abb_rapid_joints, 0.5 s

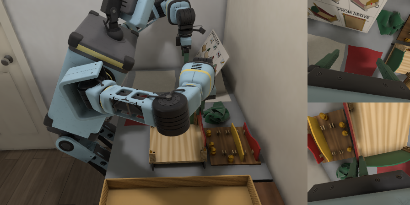R joints 130 42 -96 113 -83 88 -19, 467 -174 909, 0 0 -100, -100 0 0, 5. L joints 145 35 -95 112 112 -91 76, 437 130 1010, -1 1 -100, -1 -100 -1, 110. Torso joints 353. Base. Camera 318 -961 1527, -4 81 -58, 100 0 -7
T_ROB_R: MoveAbsJ [130.2,42.1,-95.6,113.1,-83.2,88.1,-19.5], vmax, fine, tool0;
T_ROB_R: g_MoveTo 5.1;
T_ROB_L: MoveAbsJ [145.3,35.2,-95.1,112.0,112.1,-91.5,75.6], vmax, fine, tool0;
T_ROB_L: g_MoveTo 110.0;
Set_torso [353.1];
Set_base [0.0,0.0,0.0];

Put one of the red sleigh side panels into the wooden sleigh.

T_ROB_R: MoveAbsJ [128.9,42.1,-96.2,113.2,-84.7,87.1,-19.3], vmax, fine, tool0;
T_ROB_R: g_MoveTo 0.0;
